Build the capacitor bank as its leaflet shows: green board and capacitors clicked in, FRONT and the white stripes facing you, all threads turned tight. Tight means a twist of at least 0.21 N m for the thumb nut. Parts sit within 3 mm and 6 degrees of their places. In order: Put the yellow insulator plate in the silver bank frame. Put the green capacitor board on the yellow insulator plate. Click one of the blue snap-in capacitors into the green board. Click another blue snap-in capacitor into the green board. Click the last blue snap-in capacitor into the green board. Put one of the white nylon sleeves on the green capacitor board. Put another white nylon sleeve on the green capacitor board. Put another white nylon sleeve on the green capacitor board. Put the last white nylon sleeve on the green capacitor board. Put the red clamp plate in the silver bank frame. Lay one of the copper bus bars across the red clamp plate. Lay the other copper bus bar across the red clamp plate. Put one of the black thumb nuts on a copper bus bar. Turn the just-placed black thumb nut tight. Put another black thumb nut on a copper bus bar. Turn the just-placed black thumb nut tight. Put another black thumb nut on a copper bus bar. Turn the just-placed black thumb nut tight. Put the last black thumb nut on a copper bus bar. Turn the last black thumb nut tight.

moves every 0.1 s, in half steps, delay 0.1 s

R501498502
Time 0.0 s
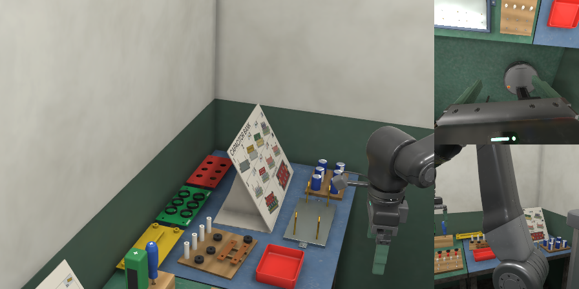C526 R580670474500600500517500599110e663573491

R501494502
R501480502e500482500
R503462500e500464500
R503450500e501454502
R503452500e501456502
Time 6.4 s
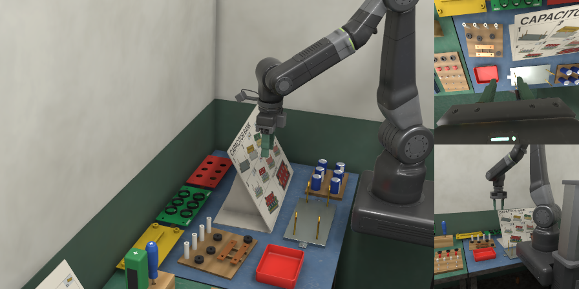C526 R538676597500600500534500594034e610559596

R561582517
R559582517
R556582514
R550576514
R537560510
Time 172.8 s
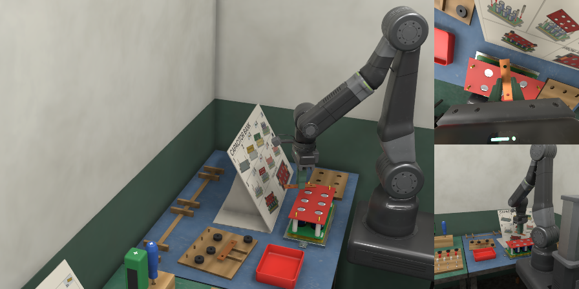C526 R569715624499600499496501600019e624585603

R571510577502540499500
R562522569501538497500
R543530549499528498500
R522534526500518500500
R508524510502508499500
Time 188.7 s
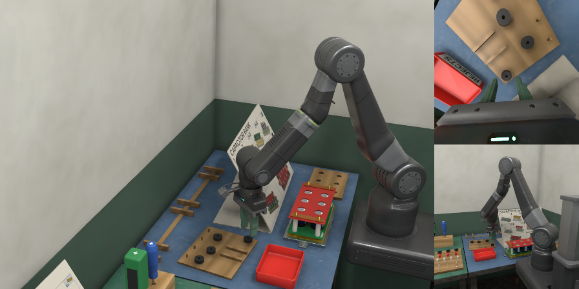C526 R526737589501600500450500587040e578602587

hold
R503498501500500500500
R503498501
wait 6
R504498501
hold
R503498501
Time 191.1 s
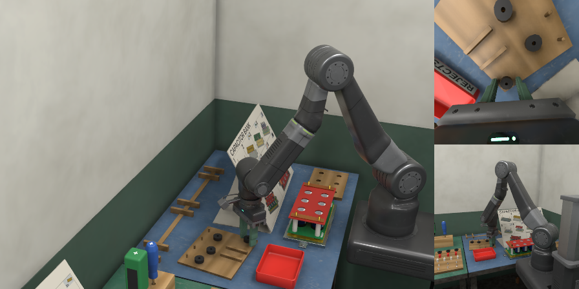C526 R526746589500600500450500587040e572607585

hold
hold
hold
hold
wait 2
R503482501
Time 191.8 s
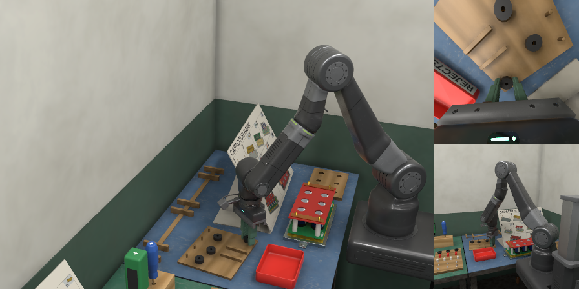C526 R526746589501600500450500587027e572607585

R504462501500498500500
R515440499501490502500
R526424501501480502500
R547418513500460500500
R563424529499444498500
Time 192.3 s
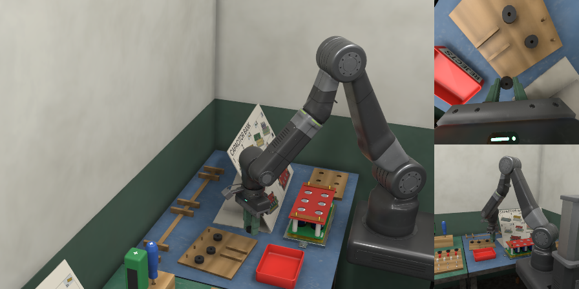C526 R528734589500600500444499583027e582600587

R575436544499436498500
R578448553500434500500
R580458559500434500500
R581464563500434500500
R582468564502432499500
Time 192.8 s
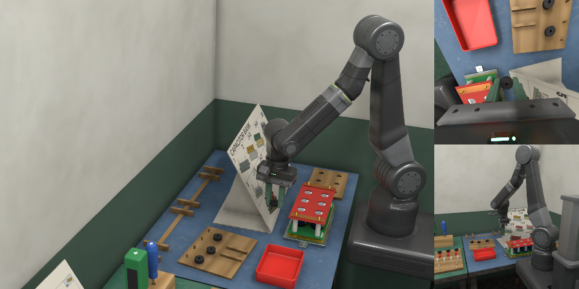C526 R545719599500600500411500545027e606588596

R583472566502432499500
R581474567502434499500
R581476567502434499500
R581480569501434497500
R581486569499434498500
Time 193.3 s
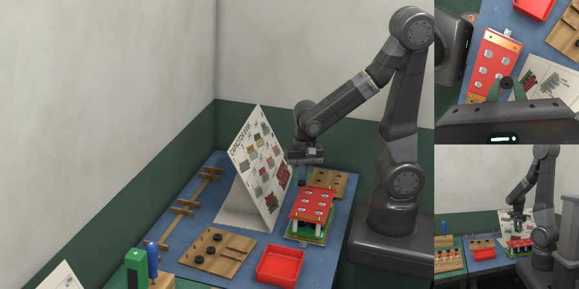C526 R569711618500600500402500479027e630584602

R581500569500432500500
R579516568502434499500
R571534562502442499500
R561548553502452499500
R540550535502472499500
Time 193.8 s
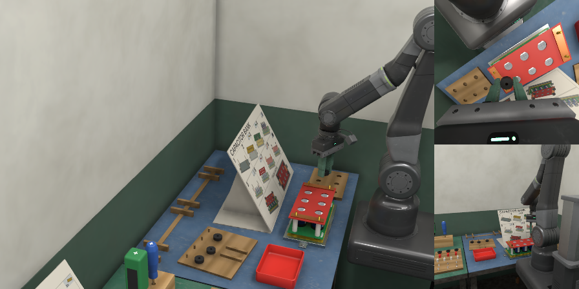C526 R590713635500600499430499429027e639584601

R517542517502490499500
R505526507502498499500
hold
hold
hold
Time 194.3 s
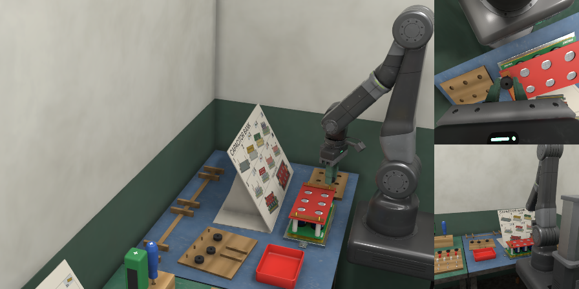C526 R595721640500600500440500420027e630584605

hold
hold
R497502499
hold
hold
hold
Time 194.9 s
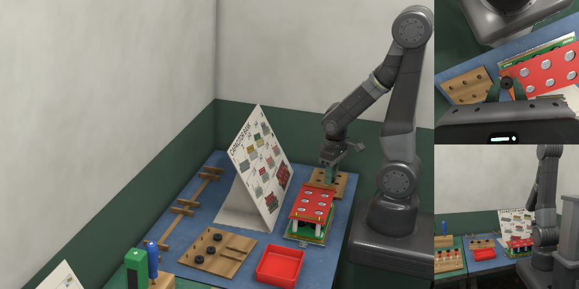C526 R595722640500600500440500420027e629584605

R498504501
R498510501
R500514500
R502514499
R500514500
R500516500
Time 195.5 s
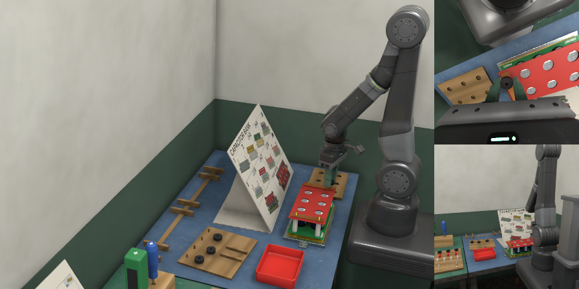C526 R595724640500600500440500420027e625585607

hold
R498504501
hold
hold
R500502500500544500500
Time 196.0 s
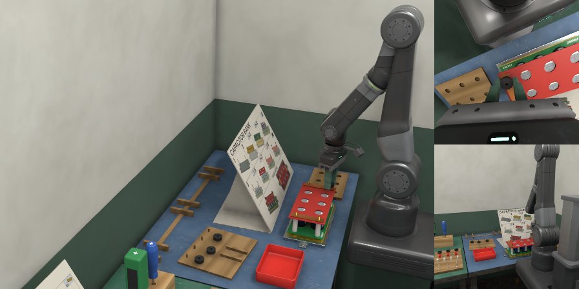C526 R595726640500600500440500420027e623585608

R500502500500586500500
R500502500500606500500
R500502500500608500500
R500502500500608500500
R500502500500608500500
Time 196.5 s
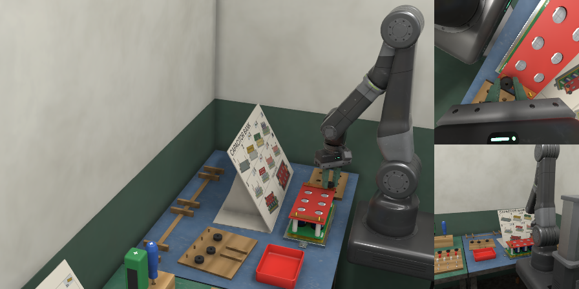C526 R595726640500600500403500477027e623585608

R500502500500608500500
R500502500500610500500
R500502500500610500500
R500502500500608500500
R500502500500608500500
